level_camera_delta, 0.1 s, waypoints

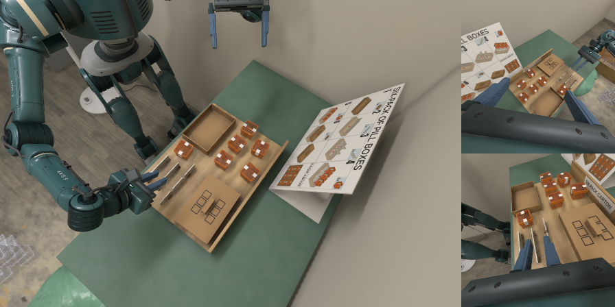R -155 623 217, 48 65 59, 78 -1 -62, 22. L 51 380 487, 8 67 -74, -99 10 -2, 110. Camera 739, 7 90 44, 100 -8 0

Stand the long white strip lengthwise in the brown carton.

R526530494500495500500 L500500500500500500500
